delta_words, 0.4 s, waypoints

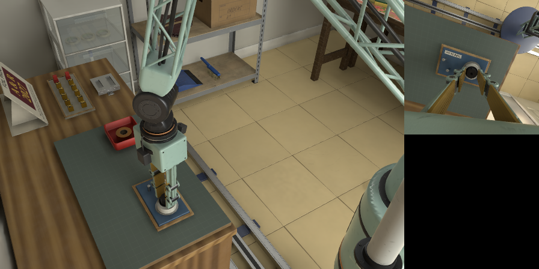R -103 837 683, 0 100 0, 65 0 -76, 39. Camera 921, 0 67 75, 100 0 0

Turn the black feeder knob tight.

R right 0 ccw 37
